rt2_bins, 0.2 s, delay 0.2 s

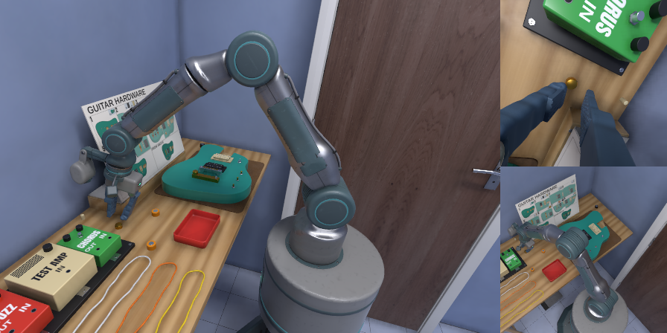R 607 173 47, 23 7 -97, 94 24 24, 26. Base. Camera 58 655 575, 26 -84 -47, -94 -34 9

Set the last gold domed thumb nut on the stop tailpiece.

0 127 131 116 128 127 128 180 128 128 128
